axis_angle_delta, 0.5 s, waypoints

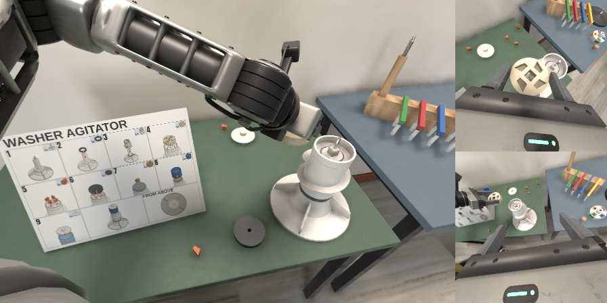R 420 -291 490, 59 49 -65, 64 -77 0, 110. L 498 50 306, 72 -21 -66, -28 -96 0, 76. Base. Head 23 45. Camera 115 32 583, 65 28 -71, 40 -92 0

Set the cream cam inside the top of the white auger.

right position: 0.0 0.0 0.0
left position: 3.8 -8.4 -0.5; gripper: 7.4
